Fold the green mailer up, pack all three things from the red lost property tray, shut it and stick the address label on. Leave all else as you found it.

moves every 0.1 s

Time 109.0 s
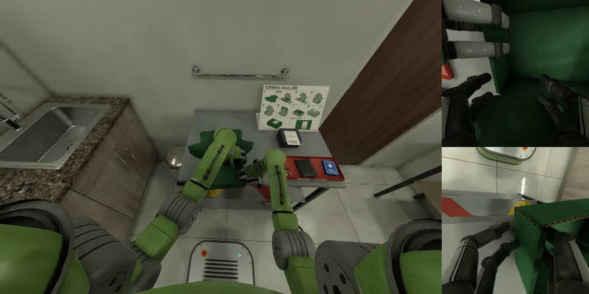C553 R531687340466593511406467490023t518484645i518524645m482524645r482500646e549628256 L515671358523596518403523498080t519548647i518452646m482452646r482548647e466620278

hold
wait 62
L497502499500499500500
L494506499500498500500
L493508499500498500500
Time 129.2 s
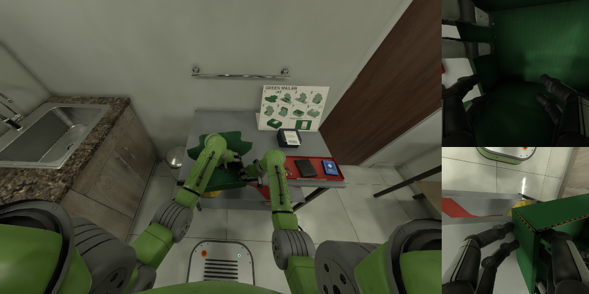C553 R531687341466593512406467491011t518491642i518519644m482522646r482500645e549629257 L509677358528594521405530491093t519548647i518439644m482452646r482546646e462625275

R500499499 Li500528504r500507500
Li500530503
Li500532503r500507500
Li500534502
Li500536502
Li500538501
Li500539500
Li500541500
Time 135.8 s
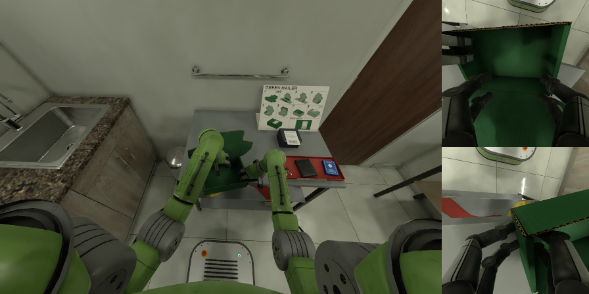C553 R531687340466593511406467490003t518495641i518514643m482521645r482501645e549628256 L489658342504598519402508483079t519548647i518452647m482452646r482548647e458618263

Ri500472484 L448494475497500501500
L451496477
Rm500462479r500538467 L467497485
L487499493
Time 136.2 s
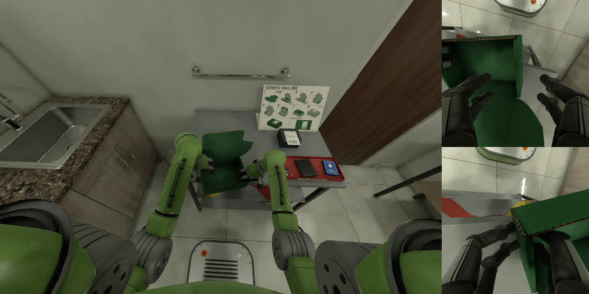C553 R531687340466593511406467490003t518495641i518515643m482521645r482501645e549628256 L474656335505598518402508483079t519548647i518452647m482452646r482548647e452618253

hold
hold
hold
hold
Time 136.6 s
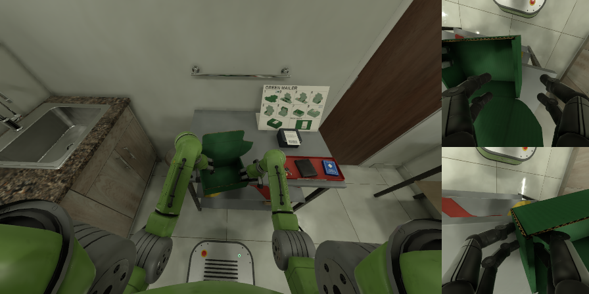C553 R531687340466593511406467490003t518495641i518515643m482521645r482501645e549628256 L473657334504598517402507483079t519548647i518452647m482452646r482548647e451617252

L499499498
L499499498
hold
hold
R508499508500502500500 L482499513500503500500
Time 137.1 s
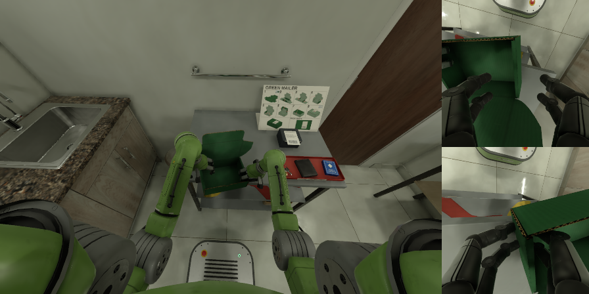C553 R531687340466593511406467490003t518495641i518515643m482521645r482501645e549628256 L473657334504598517402507483079t519548647i518452647m482452646r482548647e451617252

R517498516501505499500 L465498527499506500500
R522498521501507498500 L456498536499508500500
R521499520501507498500 L456498536500508500500
R521499520501506498500 L456498535500508500500
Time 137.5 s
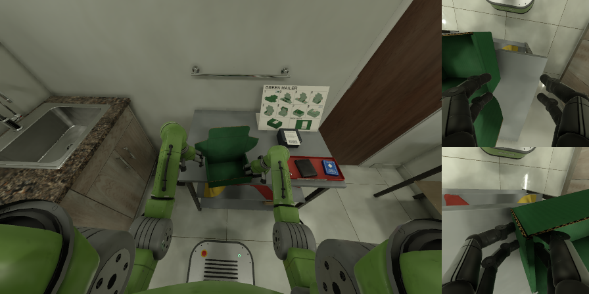C553 R539687348469594514405469497003t518495641i518515643m482521645r482501645e550628262 L458656347506599515401507493079t519548647i518452647m482452646r482548647e450617263

R521499519501506498500 L456497534500508501500
R522498519501507497500 L456496534501507501500
R522499520501507497500 L459496533501507501500
R521499520501506498500 L473497521
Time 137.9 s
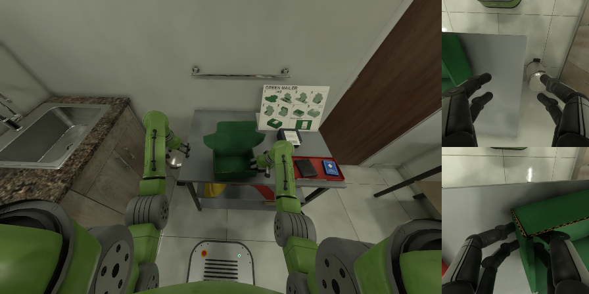C553 R548687356474595517404472506003t518495641i518514643m482521645r482501645e552627269 L440656360508599513400507503079t519548647i518452647m482452646r482548647e445614278

R521499520501506498500 L489498508
R521498518501506498500
R520498516501506498500t501514491i500472485r500539466 L501498498501500500500
R516498513501505498500
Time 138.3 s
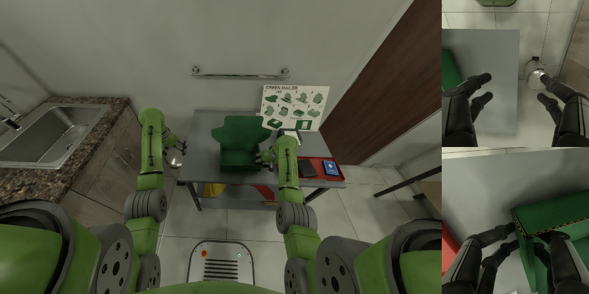C553 R556687364478595520404475514003t518495641i518515643m482521645r482501645e555625276 L437655362507599514400507505079t519548647i518452647m482452646r482548647e444614280

R511499510501504498500
R505499505
hold
hold
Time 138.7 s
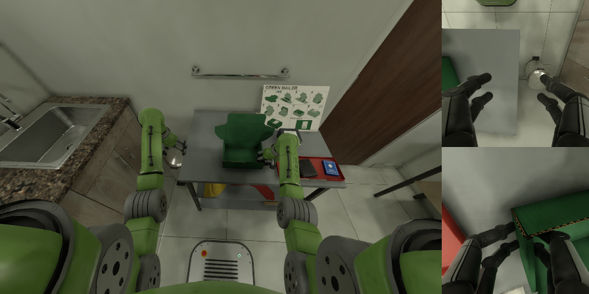C553 R559687367480596521404477517003t519495641i518515643m482521645r482501645e556624278 L437655362508599514400507505079t519548647i518452647m482452646r482548647e444614280

hold
hold
hold
L501500500
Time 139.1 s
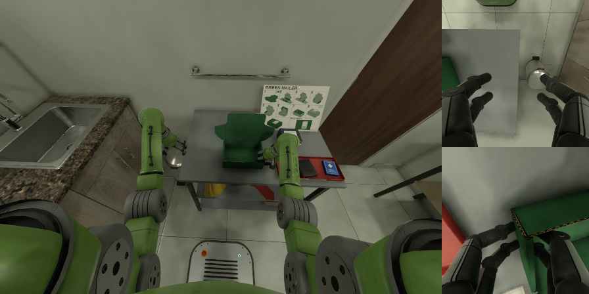C553 R559687367480596521404477517003t519495641i518515643m482521645r482501645e556624278 L437655363508599514400507505079t519548647i518452647m482452646r482548647e444614280

hold
hold
hold
Rt500507496i500485494m500479492r500523485
Rt500501500i500499500m500499500r500501500
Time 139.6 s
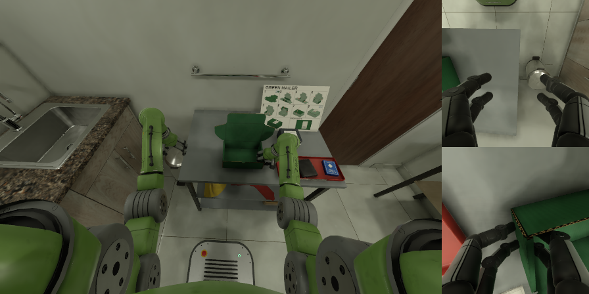C553 R559687367480596521404477517004t518495641i518515643m482521645r482501645e556624278 L438655363508599514400507505079t519548647i518452647m482452646r482548647e444614280

Rt500499500i500501500m500501500r500499500
Rt500499500i500501500m500501500r500499500
Rt500498499i500501499m500501499r500499499
Rt500498500i500502500m500501500r500498500
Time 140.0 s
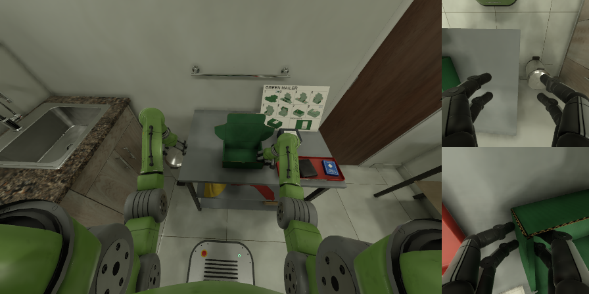C553 R559686367480596521404476517009t518492641i518518643m482524645r482499645e556624278 L438655363508599514400507505079t519548647i518452647m482452646r482548647e444614280

Rt500488502i500511501m500509500r500485500
Rt500485504i500514503m500511501r500475500
Rt500486504i500510503m500508501r500477501
Rt500492503i500504502m500502501r500486501
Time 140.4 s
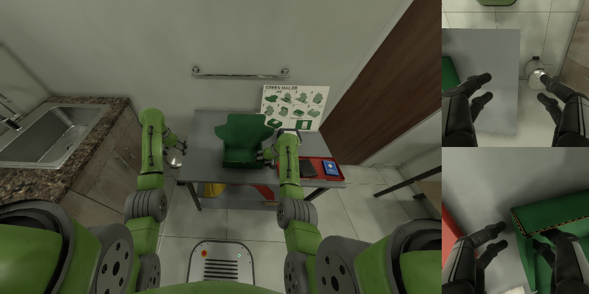C553 R559686367480596521404476517037t518476645i518530646m482533646r482476646e556624278 L438655363508599514400507505079t519548647i518452647m482452646r482548647e444614280

Ri500499501m500498501r500495501
Rt500498501i500497500m500496500
Ri500497500m500495500
Rt500499500m500495500
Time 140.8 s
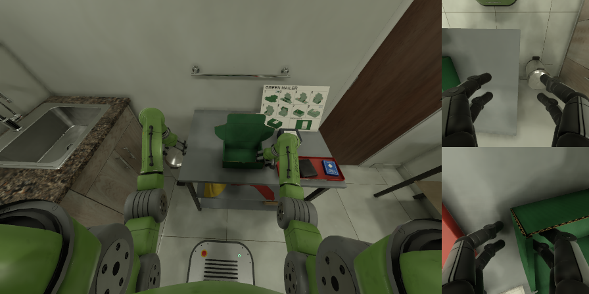C553 R559686367480596521404476517038t518474647i518528647m482529647r482473647e556624278 L438655363508599514400507505079t519548647i518452647m482452646r482548647e444614280

R498493501499496498500m500497500
R494481503497488494500
R493471504496486492500
R495468502497491491500
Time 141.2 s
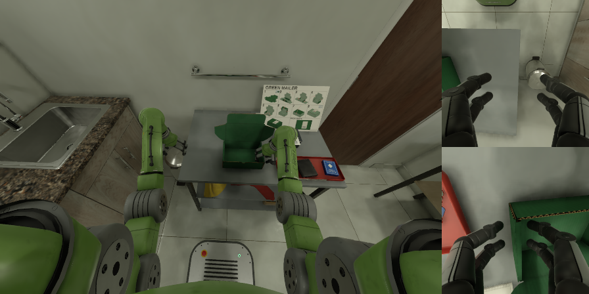C553 R557679368485598515401485504038t518473646i518527647m482527647r482473647e555621282 L437655363508599514400507505079t519548647i518452647m482452646r482548647e444614280

R497466500498496491500
R498466499499499492500
R504468498499501493500
R515471498499501493500
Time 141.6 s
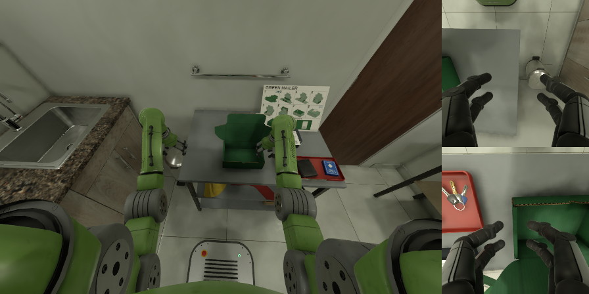C553 R559666368496599514400496503038t518473646i518527647m482527647r482473647e553616283 L438655363508599514400507505079t519548647i518452647m482452646r482548647e444614280

R518478498499501494500
R512489499
hold
hold
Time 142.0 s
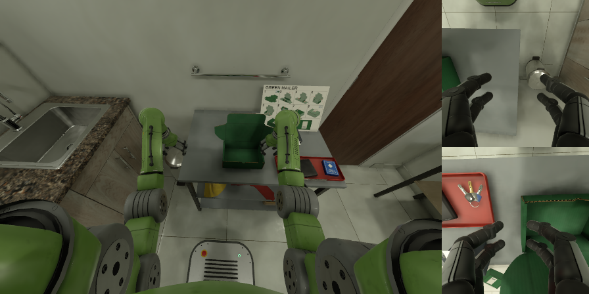C553 R563662368501599514400500504038t518473646i518527647m482527647r482473647e553613284 L437655363508599514400507505079t519548647i518452647m482452646r482548647e444614280

hold
B500496500
B500485501
B501469502
B501456503
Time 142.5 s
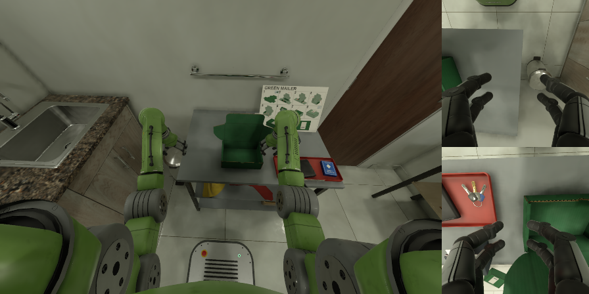C553 R564661368502599514400501504038t518473646i518527647m482527647r482473647e557614284 L439656363509599514400508505080t519548647i518452647m482452646r482548647e447614280

B502450502
B501452502
B501461502
B500476502
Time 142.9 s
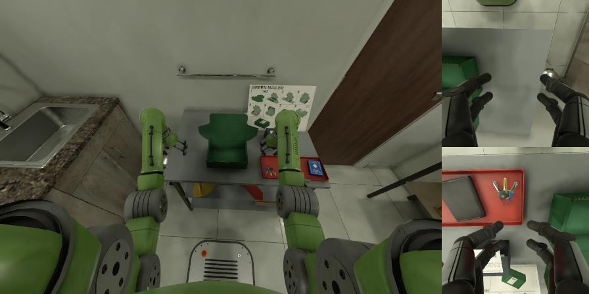C553 R561662368500599513400499504038t518473646i518527647m482527647r482473647e550613284 L436655363507599514400506505079t519548647i518452647m482452646r482548647e441614280

hold
hold
hold
R500499499
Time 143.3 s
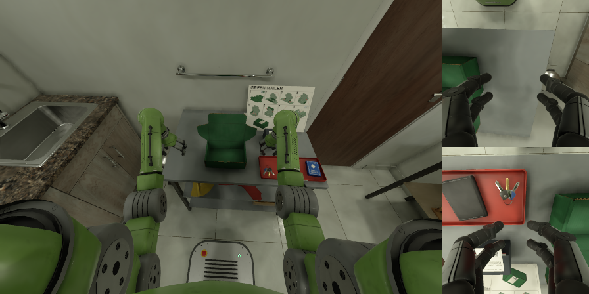C553 R563661368501599514400501504038t518473646i518527647m482527647r482473647e554613284 L437656363508599514400508504079t519548647i518452647m482452646r482548647e445614280

hold
hold
hold
hold
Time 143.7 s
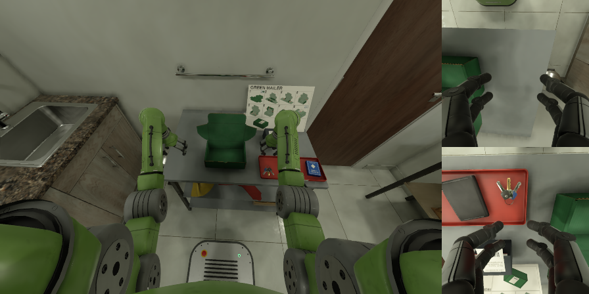C553 R562662368500599514400500504038t518473646i518527647m482527647r482473647e552613284 L437655363507599514400507505079t519548647i518452647m482452646r482548647e443614280

hold
R520501488498497499500t500498500i500502500m500502500r500498500
R544505479495495499500t500492500i500508500m500508500r500492500
R558510477494493500500t500487500i500513500m500513500r500487500
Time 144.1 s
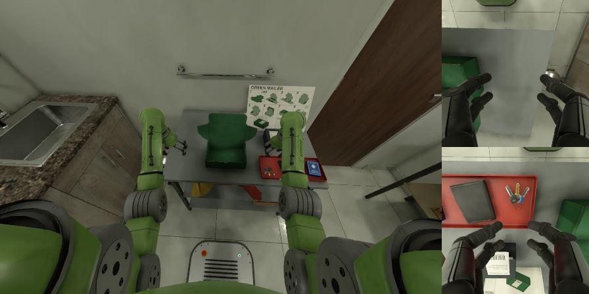C553 R572663364501599510400501500043t518470647i518529647m482530647r482471647e557614282 L438656363508599514400507505079t519548647i518452647m482452646r482548647e445614280

R558515482494492500500t500484500i500517500m500516500r500483500
R556522487493492500500t500483500i500518500m500518500r500482500
R549526491493493499500t500483500i500518500m500518500r500482500
R531519494496495499500t500485500i500516500m500516500r500484500
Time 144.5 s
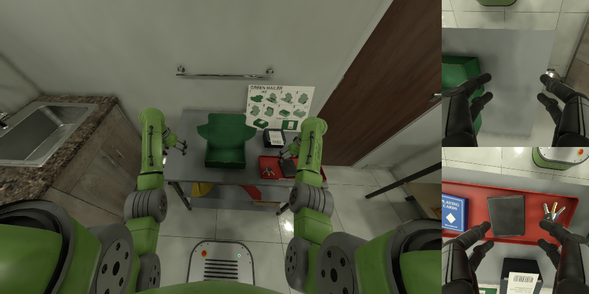C553 R593671358499600501401500489085t518449647i518550647m482550647r482450647e565614286 L437655363508599514400507505079t519548647i518452647m482452646r482548647e444614280

hold
hold
hold
hold
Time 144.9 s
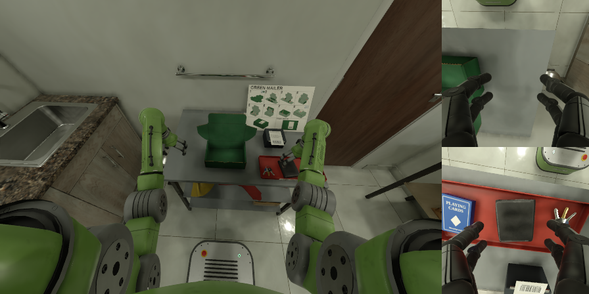C553 R596673358500600500401500487104t518440647i518560647m482560647r482440647e567615286 L438655363508599514400507505079t519548647i518452647m482452646r482548647e444614280

R500499500
R500507500
R500520500
R500529499
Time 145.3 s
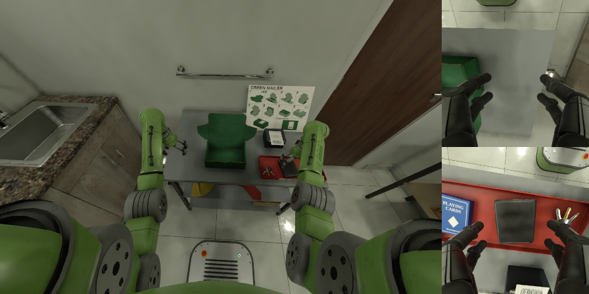C553 R596677358500600500401500487104t518440647i518560647m482560647r482440647e567616286 L437655363508599514400507505079t519548647i518452647m482452646r482548647e444614280

R500530499
R500525499
R499519499
R499512499
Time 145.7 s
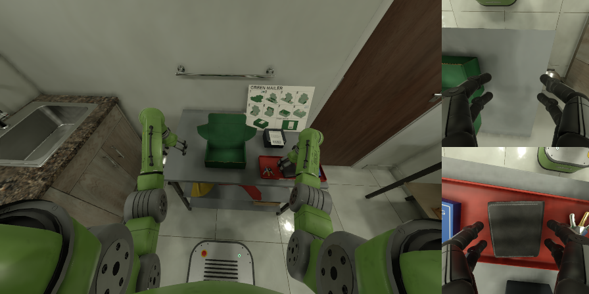C553 R596688358500600500401500487104t518440647i518560647m482560647r482440647e567619287 L437655363508599514400507505079t519548647i518452647m482452646r482548647e444614280

R499506498
hold
hold
hold
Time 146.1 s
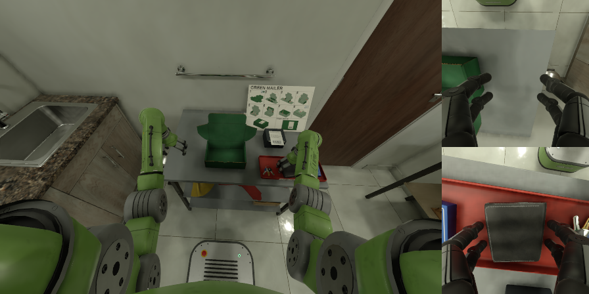C553 R596689358500600500401500487104t518440647i518560647m482560647r482440647e567620286 L437655363508599514400507505079t519548647i518452647m482452646r482548647e444614280

R500498499t500507500i500496500m500496500r500504500
Rt500512500i500490500m500491500r500510500
Rt500511500i500489500m500490500r500511500
R499500499t500507500i500489500m500490500r500511500
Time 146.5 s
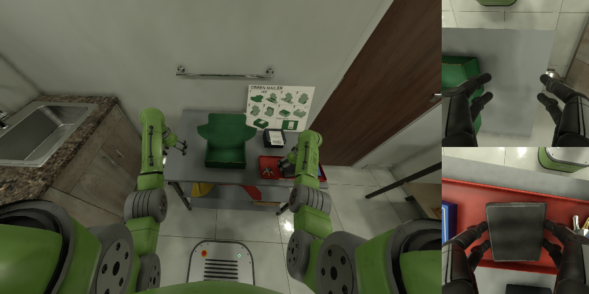C553 R596689358500600500401500487088t518449647i518553647m482553647r482448647e567620286 L437655363508599514400507505079t519548647i518452647m482452646r482548647e444614280

Rt500496500i500496500m500498500r500502500
R500498499t500504500i500486500m500487500r500512500
R500490499t500513500i500476499m500477499r500523499
R500479499t500516500i500473498m500474498r500528498
R499465500i500475499m500476499
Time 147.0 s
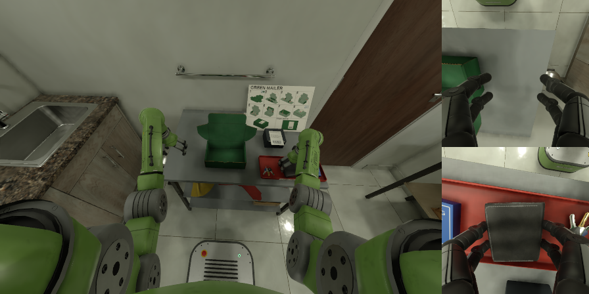C553 R596686358500600500401500487084t518449647i518549647m482549647r482449647e567619286 L437655363508599514400507505079t519548647i518452647m482452646r482548647e444614280

R499458499t500514500
R499469499m500478499
R500487499
Ri500477498
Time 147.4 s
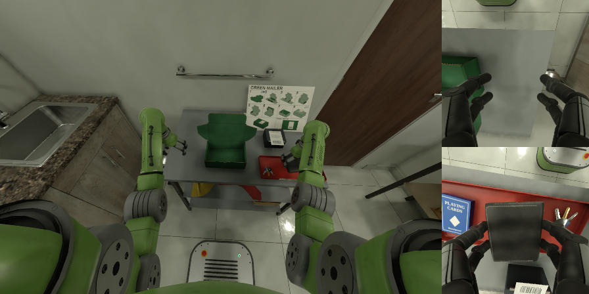C553 R596674358500600500401501487083t518449647i518548647m482548647r482449647e567615286 L438655363508599514400507505079t519548647i518452647m482452646r482548647e444614280

hold
hold
hold
R479488508502503500500
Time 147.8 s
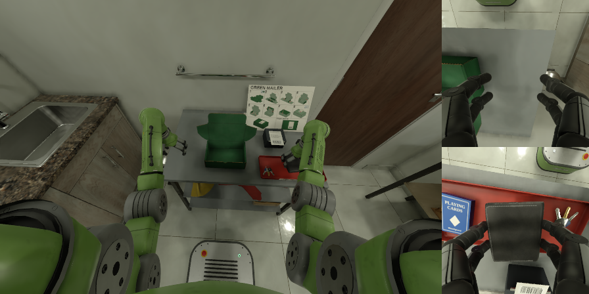C553 R596674358500600500401500487083t518449647i518548647m482548647r482449647e567615286 L437655363508599514400507505079t519548647i518452647m482452646r482548647e444614280

R458479518504505500500
R445477521505506500500
R442484517505506500500
R441490513505505500500
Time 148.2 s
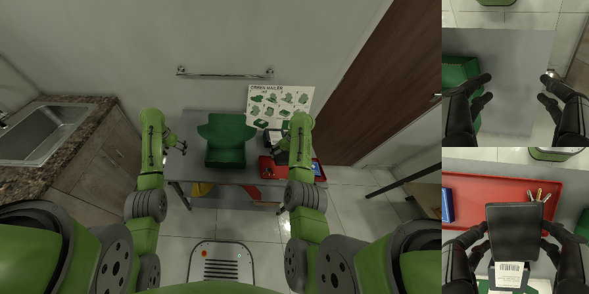C553 R577667365501600506400501495083t518449647i518548647m482548647r482449647e559613287 L438655363508599514400507505079t519548647i518452647m482452646r482548647e444614280

R440494509504504501500
R439497506503504501500
R438498505502504501500
R438499506502503501500
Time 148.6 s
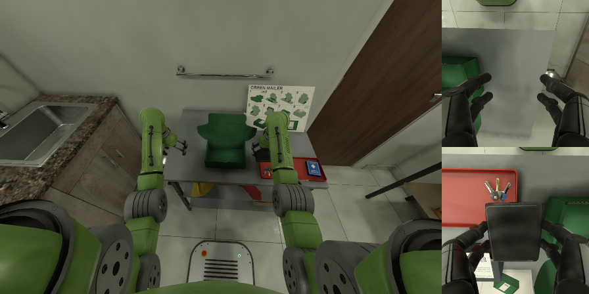C553 R552666369501599511400501501083t518449647i518548647m482548647r482449647e549613285 L437655363508599514400507505079t519548647i518452647m482452646r482548647e444614280

R438499507502502501500
R438499507
R438499508
R439500509
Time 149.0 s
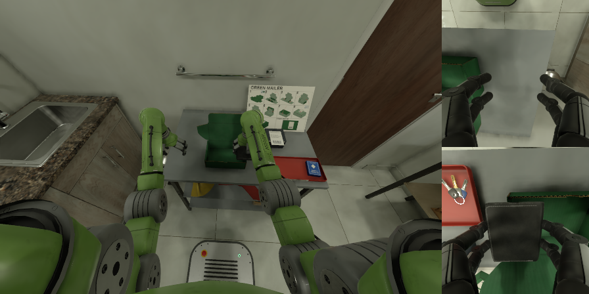C553 R527666372502599512400501503083t518449647i518548647m482548647r482449647e540611289 L438655363508599514400507505079t519548647i518452647m482452646r482548647e444614280

R440501509500501501500
R445501509
R453505509
R467520509499500501500
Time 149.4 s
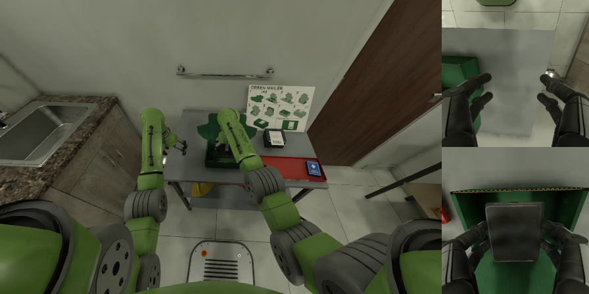C553 R504667376502599511400501505083t518449647i518548647m482548647r482449647e529606296 L438655363508599514400507505079t519548647i518452647m482452646r482548647e444614280

R481536509497500501500
R493543506496500501500
R499541504496500501500
R502533501496500501500
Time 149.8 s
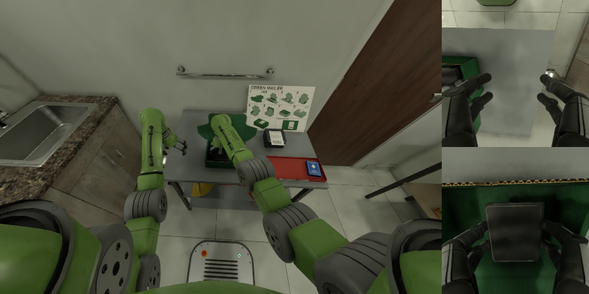C553 R498683379501600505400501505083t518449647i518548647m482548647r482449647e524604304 L438655363508599514400507505079t519548647i518452647m482452646r482548647e444614280

R503523500
R503511499499500501500
R502503499
hold
